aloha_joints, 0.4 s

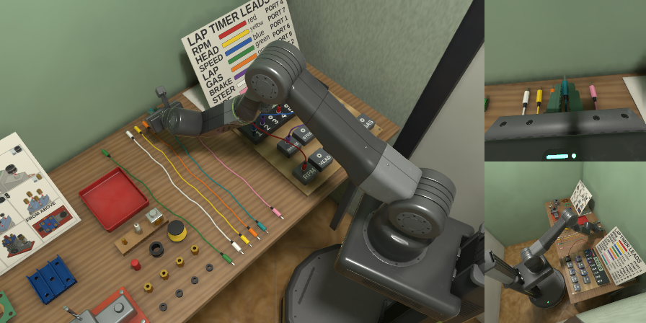R joints 4 69 69 -130 20 -39, 859 -71 61, 77 -32 -55, -37 -93 2, 11. Torso joints 497. Base. Camera 235 557 1042, 24 -50 -83, -89 -45 1
[0.067, 1.211, 1.204, -2.270, 0.355, -0.680, 0.10, 0.497, 0.000, 0.000, 0.000]

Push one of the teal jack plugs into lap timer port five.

[-0.048, 1.020, 1.344, -1.795, 0.598, -1.084, 0.00, 0.497, 0.000, 0.000, 0.000]
